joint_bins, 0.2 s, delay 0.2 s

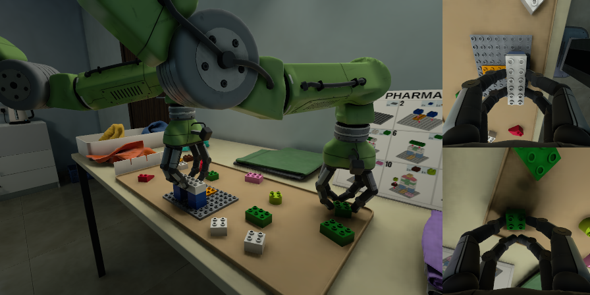R joints 13 28 6 58 152 105 13, 608 -294 790, 12 7 -99, -51 86 0, 30, tips 18 -23 147, 18 23 147, -18 9 147, -18 -6 147. L joints -37 -23 59 65 44 -125 83, 378 -24 830, 1 0 -100, -100 -4 -1, 24, tips 18 19 145, 18 -21 146, -18 -20 146, -18 20 145. Torso joints 743. Base. Camera 118 -455 1031, 63 73 -24, 75 -66 -3

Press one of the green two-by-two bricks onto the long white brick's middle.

128 128 128 127 128 128 128 20 128 149 117 128 100 110 128 102 106 128 154 105 128 129 127 127 127 129 127 20 128 128 128 128 128 128 128 128 128 128 128 128 128 128 128 128
